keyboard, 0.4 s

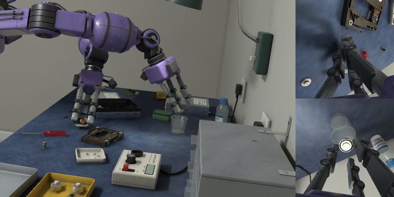R 143 353 1361, 53 84 -8, 64 -33 70, 26. L -185 424 1339, -7 81 -58, 12 -57 -81, 1. Camera 1221, 2 24 97, 100 -9 0

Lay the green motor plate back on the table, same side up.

R> d2 f11 z15 L> d1 f9 z15
